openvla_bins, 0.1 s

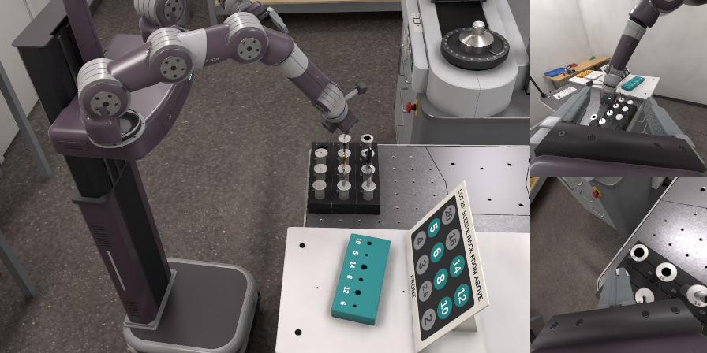R 224 -136 1605, 34 27 90, 68 59 -43, 4. L 7 -368 1546, 48 68 -56, -82 57 -2, 94. Camera 1124, -8 -71 -70

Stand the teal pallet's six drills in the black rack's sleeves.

127 128 130 123 132 125 1 128 128 128 128 128 128 255
